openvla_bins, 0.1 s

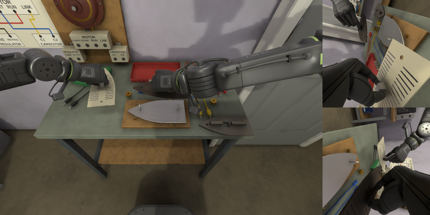R 5 -74 524, 3 -12 99, -100 -2 2, 6, tips 13 26 104, 13 52 105, 5 37 53, -8 35 47, -18 35 43. L -224 -90 570, -9 11 99, -99 13 -10, 4, tips 13 -27 104, 14 -51 105, 5 -38 53, -8 -35 48, -18 -34 44. Base. Head 0 52. Camera 522, 0 -61 -79

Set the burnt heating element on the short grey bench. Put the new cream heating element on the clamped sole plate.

139 122 139 128 131 132 0 128 128 128 128 128 128 128 128 128 128 128 128 128 128 128 139 130 127 128 117 115 0 128 128 128 128 128 128 128 128 128 128 128 128 128 128 128 128 128 128 128 128
